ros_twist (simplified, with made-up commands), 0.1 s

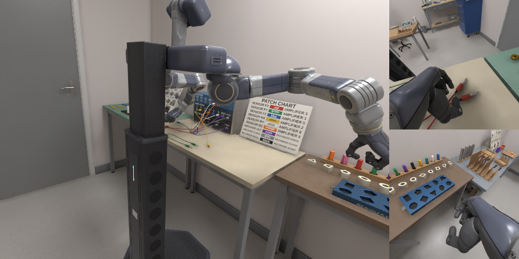R 243 -638 248, 30 32 -90, 42 -89 -18, 10, tips 17 29 106, 18 65 108, 6 43 74, -10 40 66, -21 39 59. L 385 561 48, -5 41 -91, 99 11 0, 11, tips 17 -28 106, 17 -66 107, 7 -44 74, -10 -40 66, -22 -39 59. Base. Camera -504 -718 496, 64 70 -30, 75 -66 6

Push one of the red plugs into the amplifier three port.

right_twist: {linear: {x: 0.000, y: 0.000, z: 0.000}, angular: {x: 0.00, y: 0.00, z: 0.00}}
right_gripper: {position: 0.010}
right_thumb: {thumb_x: 0.000, thumb_y: 0.000, thumb_z: 0.000}
right_index: {index_x: 0.000, index_y: 0.000, index_z: 0.000}
right_middle: {middle_x: 0.000, middle_y: 0.000, middle_z: 0.000}
right_ring: {ring_x: 0.000, ring_y: 0.000, ring_z: 0.000}
right_little: {little_x: 0.000, little_y: 0.000, little_z: 0.000}
left_twist: {linear: {x: 0.012, y: 0.040, z: -0.087}, angular: {x: 0.00, y: 0.00, z: 0.00}}
left_gripper: {position: 0.012}
left_thumb: {thumb_x: 0.000, thumb_y: 0.000, thumb_z: 0.000}
left_index: {index_x: 0.000, index_y: 0.000, index_z: 0.000}
left_middle: {middle_x: 0.000, middle_y: 0.000, middle_z: 0.000}
left_ring: {ring_x: 0.000, ring_y: 0.000, ring_z: 0.000}
left_little: {little_x: 0.000, little_y: 0.000, little_z: 0.000}
cmd_vel: {linear: {x: 0.000, y: 0.000}, angular: {z: 0.00}}
